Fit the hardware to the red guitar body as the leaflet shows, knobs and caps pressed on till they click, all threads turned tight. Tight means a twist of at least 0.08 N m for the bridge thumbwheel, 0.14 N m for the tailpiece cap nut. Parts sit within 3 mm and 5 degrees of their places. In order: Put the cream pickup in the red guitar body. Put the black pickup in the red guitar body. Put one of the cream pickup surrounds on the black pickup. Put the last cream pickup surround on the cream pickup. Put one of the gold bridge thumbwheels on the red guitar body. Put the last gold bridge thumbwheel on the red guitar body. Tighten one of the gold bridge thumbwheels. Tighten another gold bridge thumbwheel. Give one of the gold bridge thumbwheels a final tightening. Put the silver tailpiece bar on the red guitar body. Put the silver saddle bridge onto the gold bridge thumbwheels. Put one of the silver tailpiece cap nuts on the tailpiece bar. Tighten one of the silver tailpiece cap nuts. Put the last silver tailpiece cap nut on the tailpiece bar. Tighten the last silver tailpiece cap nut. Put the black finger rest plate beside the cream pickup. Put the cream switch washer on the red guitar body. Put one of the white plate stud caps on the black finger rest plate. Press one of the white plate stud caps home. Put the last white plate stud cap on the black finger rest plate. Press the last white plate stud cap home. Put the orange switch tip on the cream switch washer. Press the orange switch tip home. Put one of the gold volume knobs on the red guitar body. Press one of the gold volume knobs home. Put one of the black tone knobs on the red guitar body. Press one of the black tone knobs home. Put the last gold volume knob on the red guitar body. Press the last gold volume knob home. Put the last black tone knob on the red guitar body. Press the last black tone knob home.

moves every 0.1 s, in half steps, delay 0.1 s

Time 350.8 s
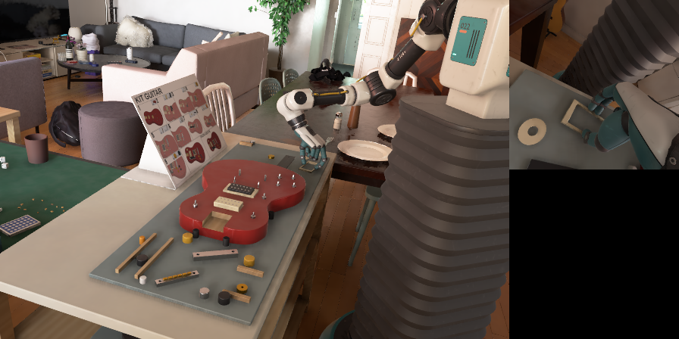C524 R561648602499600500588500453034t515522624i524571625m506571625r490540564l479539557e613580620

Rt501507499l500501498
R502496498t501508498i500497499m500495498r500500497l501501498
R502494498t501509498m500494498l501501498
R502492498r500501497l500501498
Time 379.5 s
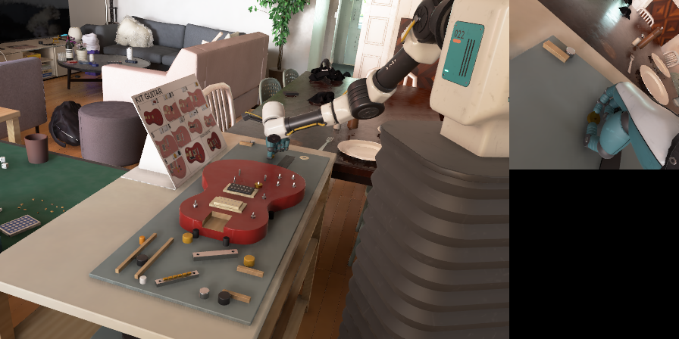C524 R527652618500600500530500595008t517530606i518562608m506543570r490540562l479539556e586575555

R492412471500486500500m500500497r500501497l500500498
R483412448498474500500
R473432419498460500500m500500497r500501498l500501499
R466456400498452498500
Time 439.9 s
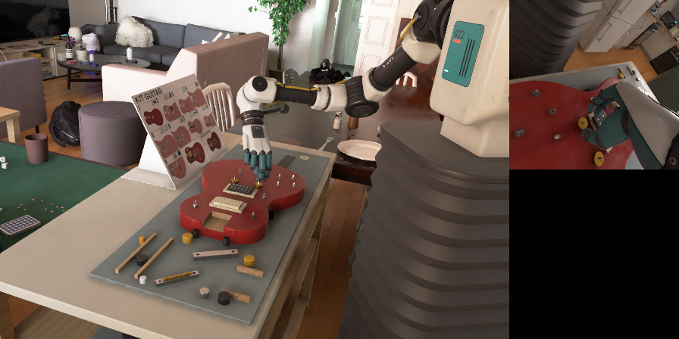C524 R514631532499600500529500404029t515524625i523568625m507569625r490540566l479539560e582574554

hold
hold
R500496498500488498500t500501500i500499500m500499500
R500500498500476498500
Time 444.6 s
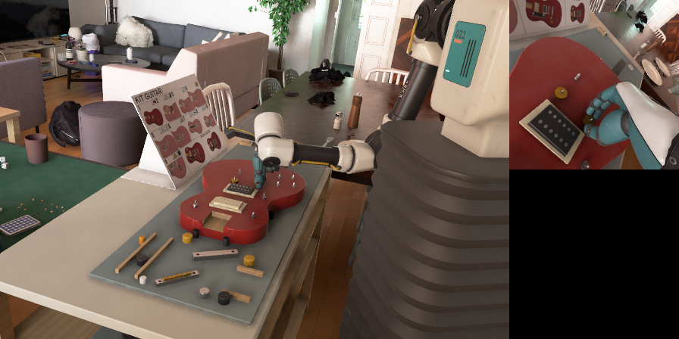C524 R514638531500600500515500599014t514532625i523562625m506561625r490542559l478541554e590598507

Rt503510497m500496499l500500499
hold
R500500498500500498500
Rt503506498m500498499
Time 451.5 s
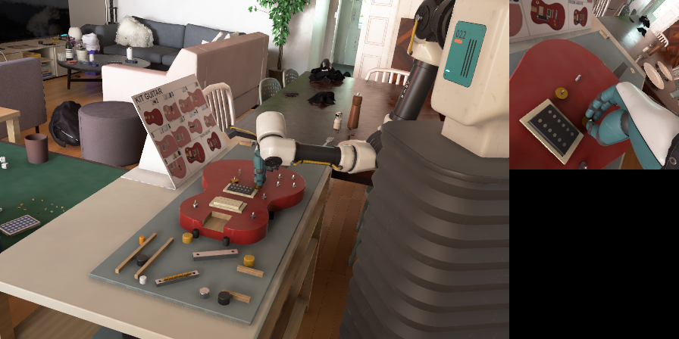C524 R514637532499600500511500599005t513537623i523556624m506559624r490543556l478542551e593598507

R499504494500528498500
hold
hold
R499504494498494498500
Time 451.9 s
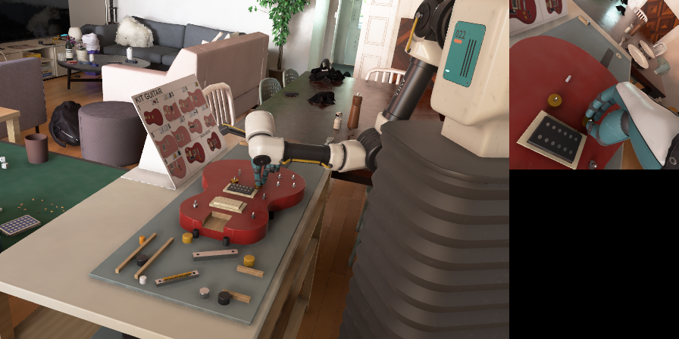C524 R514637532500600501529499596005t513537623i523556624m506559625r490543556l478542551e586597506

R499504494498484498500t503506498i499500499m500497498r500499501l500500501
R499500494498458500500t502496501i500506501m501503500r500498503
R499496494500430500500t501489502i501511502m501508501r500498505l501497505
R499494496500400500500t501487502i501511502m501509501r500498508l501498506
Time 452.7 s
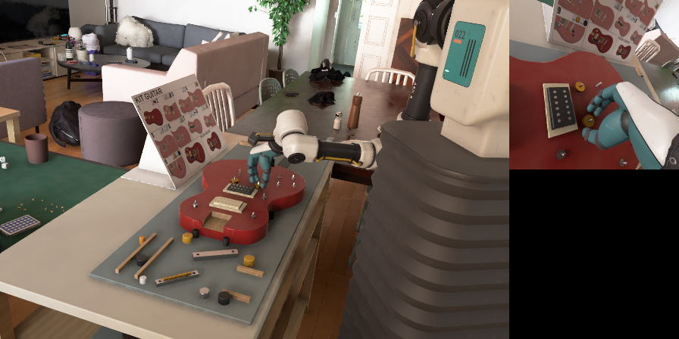C524 R514637532501600500438500579028t515525624i524568626m507568625r490540566l479539559e607597515

R502496498498372500500l500500501
R499496496498376500500
R499496496498384500500
R499494496498396500500
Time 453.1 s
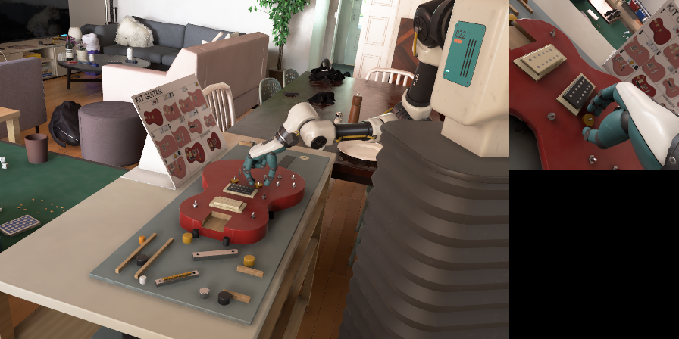C524 R514637532501600501400501506028t515526625i524568626m507568625r490540566l479539560e617586543

R500494498498408500500
R498496498498414500500
R498498498498418500500
R496496499498420500500
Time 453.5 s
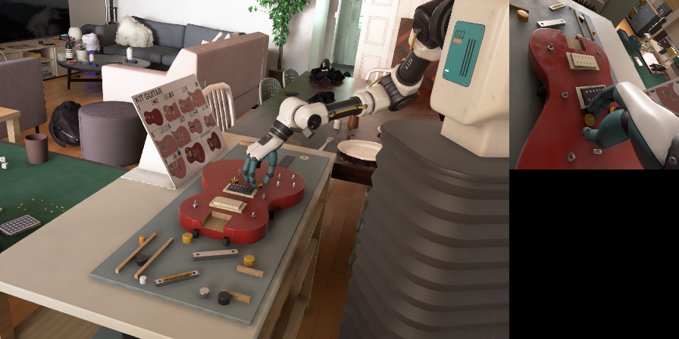C524 R514637532501600501416501446027t515526625i524568626m507568625r490540566l479539560e610569563

R498496498498420500500
R498494498498414500500
R497494496498408498500
R497496496498400498500
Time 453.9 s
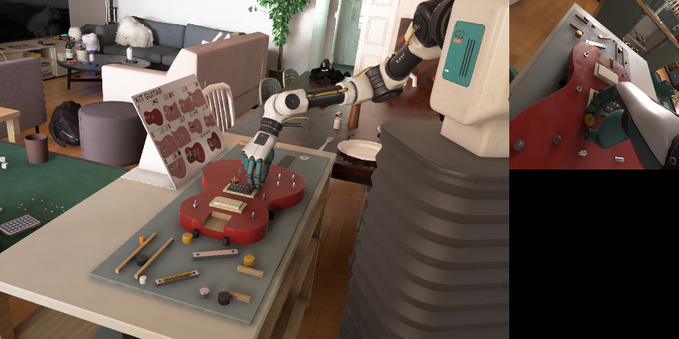C524 R514637532500600501457501410027t515526625i524568626m507568625r490540566l479539560e599565566

R497498494498394498500
R499502496498388500500
R499502494500400498500
R499502494500422498500
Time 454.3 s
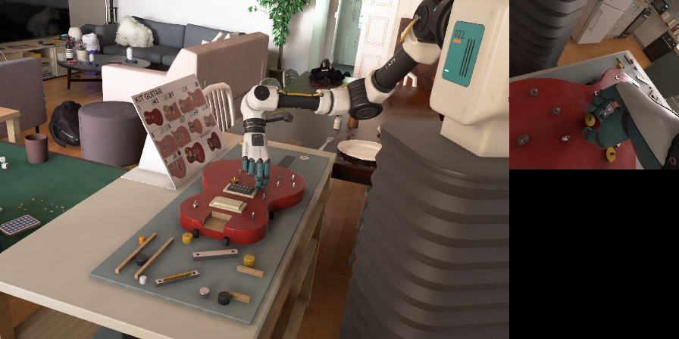C524 R514638532499600500526500403027t515526625i524568626m507568625r490540566l479539560e584576554

R499500496500454498500
R502498498500478498500
Rm500502501
hold
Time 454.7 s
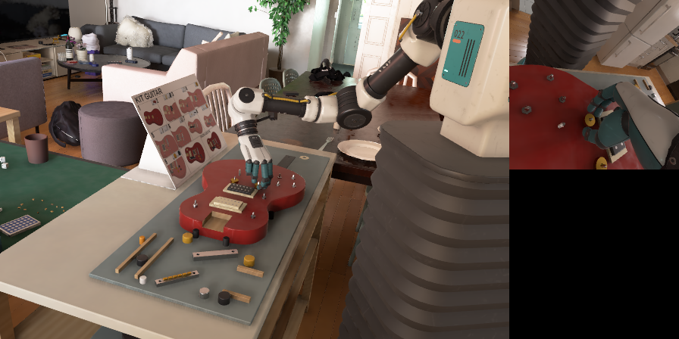C524 R513638532500600500552499415027t515526625i524568626m506567625r490540566l479539560e575580544

Rm500502501
Rt500506500i500494500m500496501
Rm500495500
Rt500506500i500494500m500494500
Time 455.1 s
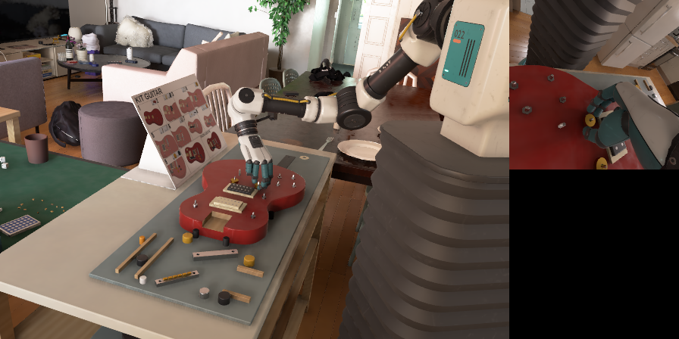C524 R514638532501600500552499415022t515529625i524565626m506566626r490540566l479539560e575580543

Rt500501499i500493499m500494499
Ri500498499m500494499
Rt500507498i499497499m500497499
Rt501515496i498495498m499496497r500501498l500500498
Rt502521494i498492497m499493496r500500497l501500497
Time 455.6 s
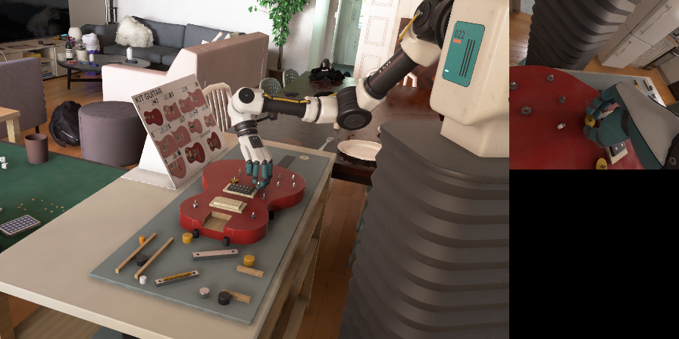C524 R514638532501600500552500415016t515530624i524561625m507561626r490540566l479539560e575580543

R502496498500506500500i499491497
R502498498500524500500t502518495m500492497r500500497l501501497
R502498498502548502500r500500497
R502498500502580502500r500500497l500500498
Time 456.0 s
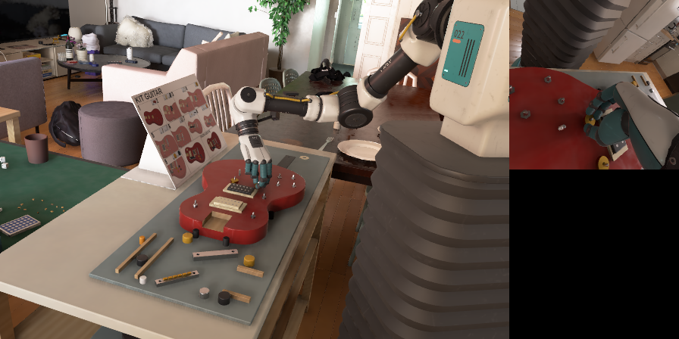C524 R513638532501600500543500410014t515532624i525560625m506561625r490540562l479540556e576580545

R504500499500604502500r500500497l500500498
R504500499498612500500
R504500497500610500500r500501498l500501498
R502502498500600500500t503514496r499501498l500501498
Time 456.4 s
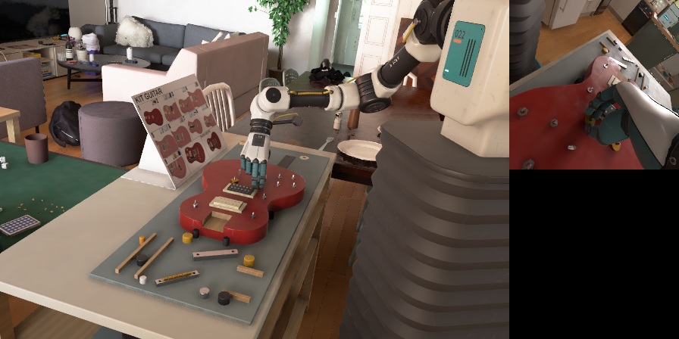C524 R514638532501600501478501402012t514534624i525560625m506561625r491540559l479540553e591572559

R502502498500590502500t503507498i498496499m500494498r499501499
R502502498500584502500t502504499i499498500m500497499r499501501l500500501
R502504498500582502500
R502504498500582502500t501503499i499498500m500496498
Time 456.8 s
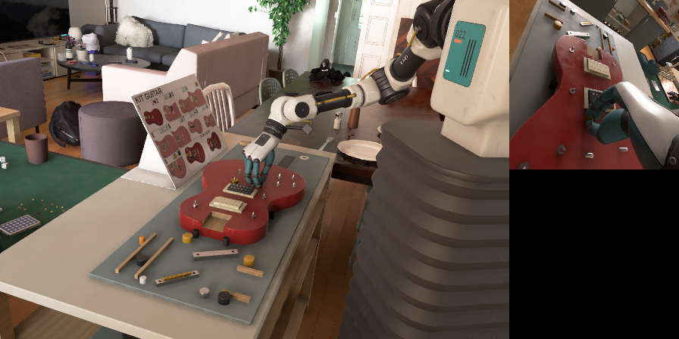C524 R514637532501600501426501433006t514538623i524557625m506561625r490541558l478541553e603566566

R502504498500584502500t502505498i499498499
R502504498500590500500
R502504498500596500500t502507498i499497499m500495498
R502504498502606500500t503508498m500494498r500501499l500500499
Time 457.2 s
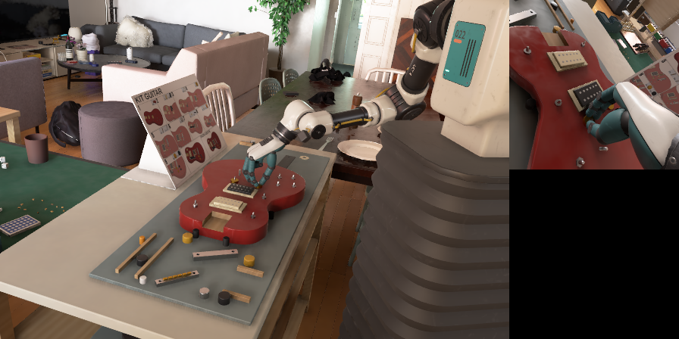C524 R514637532500600500401500485006t514538623i523557624m506561625r490542559l478541553e614576556

R502504498502614500500t503509497i499496499m500493497
R502504498502620498500
R499504496502620498500t503511496i499495498m499492496r500500498l501501499
R499504496502620498500
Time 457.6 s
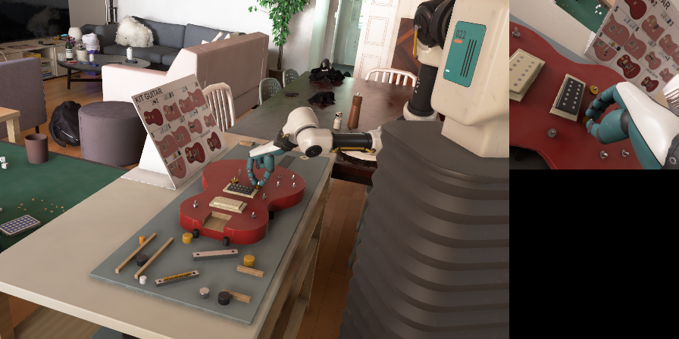C524 R514637532500600499418500557005t514539623i523557625m507561625r490543558l478541552e615592531

R501504496502618498500
R501504496502618498500
R501504496502618498500
R501504496500602498500
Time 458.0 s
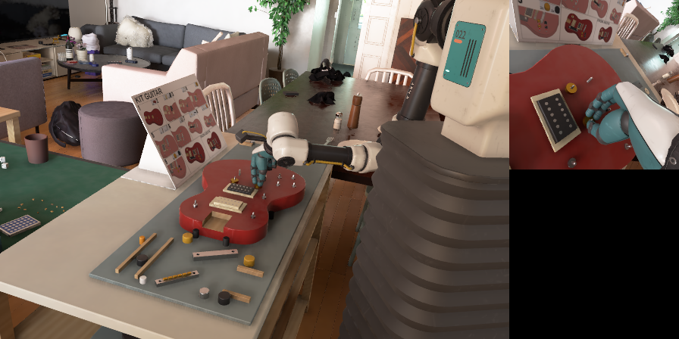C524 R514637532499600500484500599005t513539623i524557624m506560625r490542556l479542551e601598510

R501504496500576498500
R501504496500544498500
hold
hold
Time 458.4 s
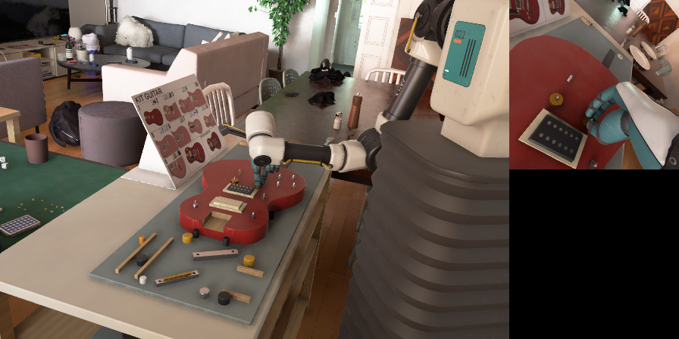C524 R514637532500600501529499596005t513539623i524557624m506560625r490542556l479542551e587597506

hold
R501504496500494498500t503509496i499496498m500494497r500501500
R501502496500484498500t503502499i499501500m500498499r500499502l500500501
R501500496498458498500t502492501i500507501m501504500r500499503l501498505
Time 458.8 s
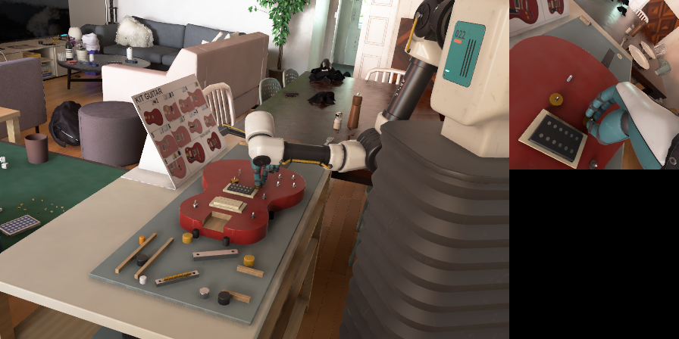C524 R514637532500600501527499596005t513539622i524557624m506561625r490543557l479542552e586597506

R502496498498430498500t501487502i500510501m501507500r500499506l501498507
R502494498500402500500t500485502i500510501m501507500r500499504l500499503
R502492500500384500500m500505501l500500502
R504494499500372500500t500497500i500501500m500501500r500500502l500500502
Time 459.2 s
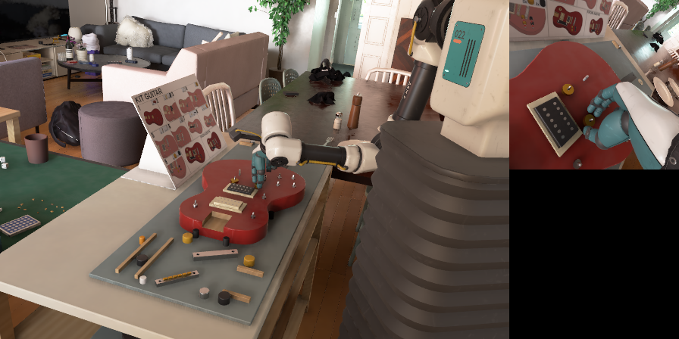C524 R514637531501600500477500597026t515526624i523568625m507568625r490541562l479540557e597598508

R502494500500372502500r500500502l500499503
R502496500500372502500t500501500m500499500r500500502l500500501
R500496498498372502500r500500502l500500501
R500496498498378500500
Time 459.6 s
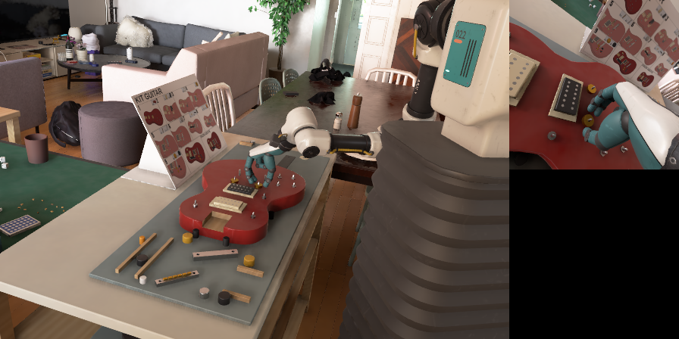C524 R514637532501600501411500545028t515525624i523568625m506568625r490541565l478539559e614594528

R499496496498384500500r500499501
R499496496498396500500
R500496498498408500500
R498496500498416500500
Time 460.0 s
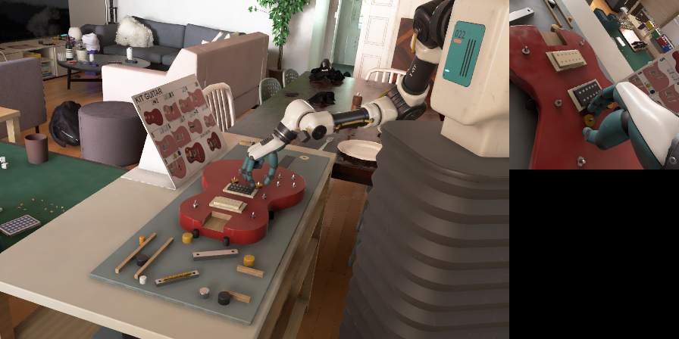C524 R514637532501600501404501471027t515526624i523568625m506568625r490540566l478539560e614577555

R498496500498420500500
R496496501500420500500
R498496498500420498500
R498496498500416498500
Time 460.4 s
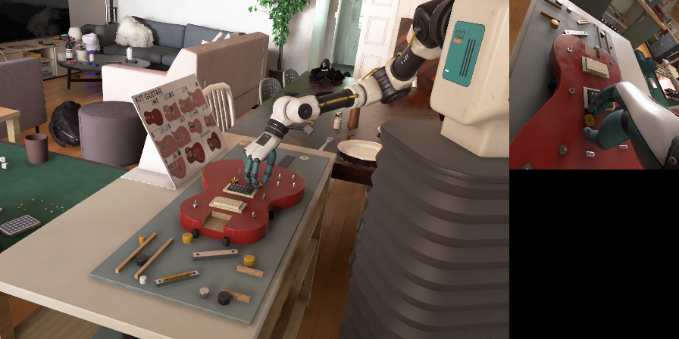C524 R514637532500600501433501426027t515526624i523568625m506568625r490540566l478539560e605565566

R497494496498408498500
R497494496498400498500
R497498496498394498500
R499502496498388498500
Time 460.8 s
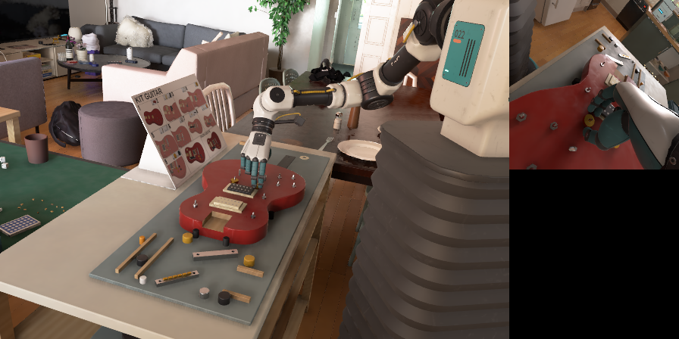C524 R514637532500600501489501401027t515526624i523568625m506568625r490540566l478539560e592570562

R499502496500400498500
R499502496500422498500
R502500498502454498500m500501500
R502498498502480498500
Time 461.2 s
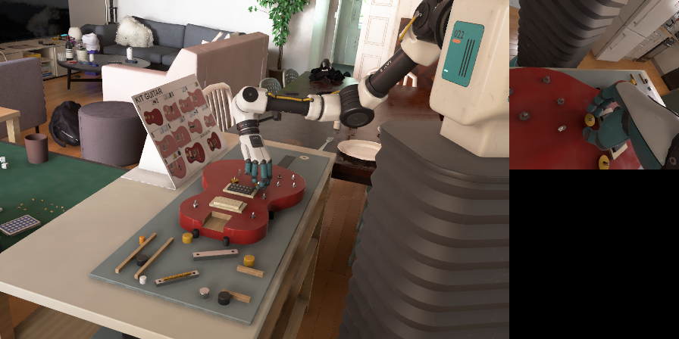C524 R513638532500600500548500412027t515526624i523568625m506566625r490540566l478539560e577579546

Rm500503501
hold
R502498498500500500500
Rt500504500i500496500m500497501
hold
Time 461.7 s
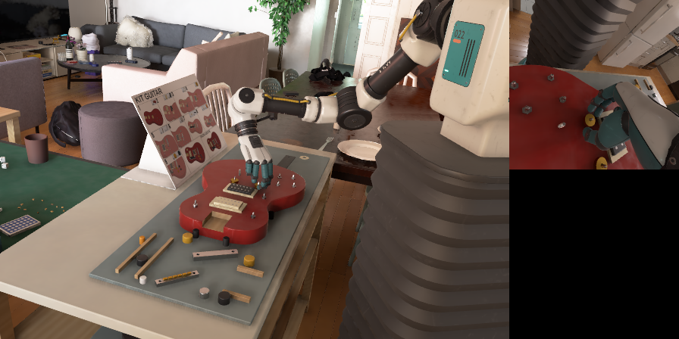C524 R513638532500600500552500415027t515525624i523568625m506567625r490540566l478539560e575580543

R502498498t500504500i500496500m500496500
Rt500503500i500496500m500495500
Rt500503500i500496500m500495500
Rt500499500i500501500m500495500
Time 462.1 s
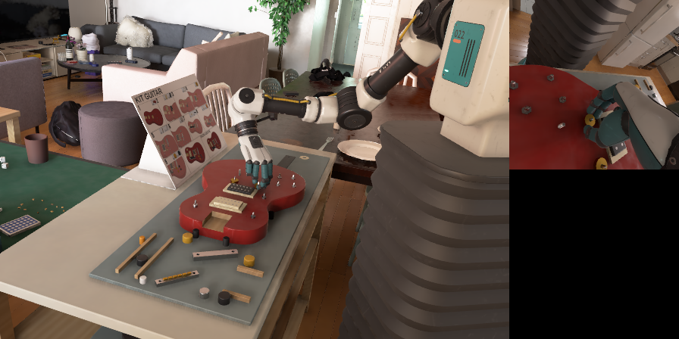C524 R514638532500600500552500415018t515530624i524563625m506562625r490540566l478539560e575580543

Rt500503499i500498499m500498499l501500499
Rt501510497i499495498m500496497r500501498l501500498
Rt501511497r500500497l501500497
Rt501509498r500500497
R502496500500506500500t501510498i499495499r500500497l501500497
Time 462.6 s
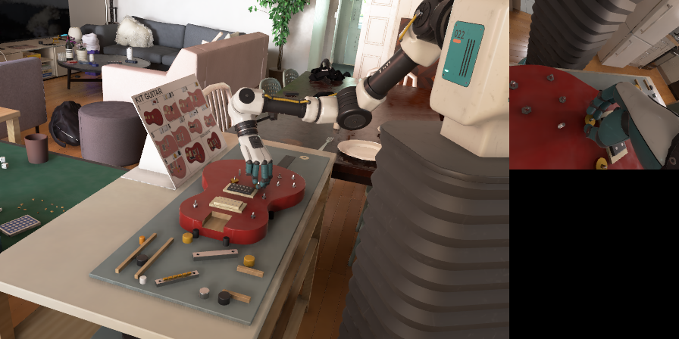C524 R514638532500600500552500415015t515532624i524562625m507560625r490540564l479539558e575580543

R502498500500524500500r500500497
R502498500500548500500t501510497i499494498m499495498r500500497l500500498
R502498500500580500500t502512497i499493498m499494498r500500497l500500498
R502498500500604502500t502513496i499492498m500493498l500500498
